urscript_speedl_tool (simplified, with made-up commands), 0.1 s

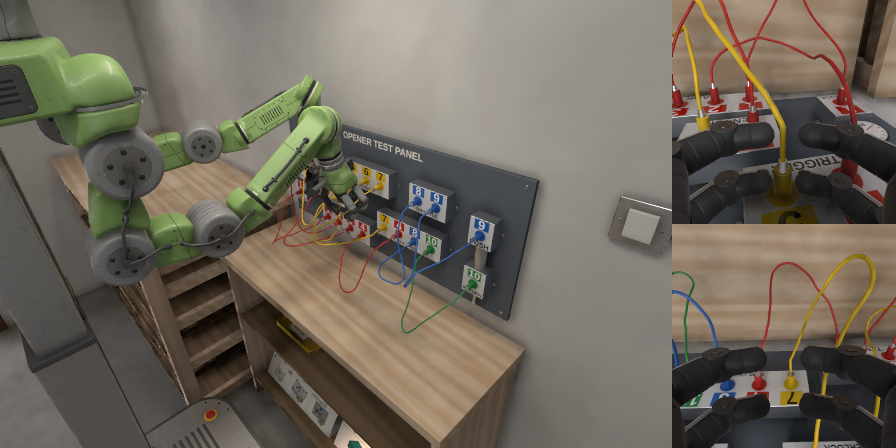R 2 504 898, 20 96 18, -66 0 75, 21, tips 18 -18 131, 18 18 130, -18 18 131, -18 -18 131. L -100 497 1183, -4 96 26, -63 -23 74, 14, tips 19 16 130, 18 -14 130, -18 -16 130, -18 16 130. Base. Camera 805, -3 51 86, 100 6 0

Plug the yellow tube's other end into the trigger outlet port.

right: speedl(in_tool([0.086, -0.108, 0.087, -0.01, 0.18, 0.00]), a=5)
right: rq_move(214)
right: set_thumb([0.000, 0.000, 0.000])
right: set_index([0.000, 0.000, 0.000])
right: set_middle([0.000, 0.000, 0.000])
right: set_ring([0.000, 0.000, 0.000])
left: speedl(in_tool([0.142, -0.011, -0.119, 0.18, -0.14, -0.05]), a=5)
left: rq_move(204)
left: set_thumb([0.001, -0.023, -0.001])
left: set_index([0.000, 0.042, -0.001])
left: set_middle([0.000, 0.021, -0.004])
left: set_ring([0.000, -0.022, -0.004])
set_base([0.000, 0.000, 0.00])
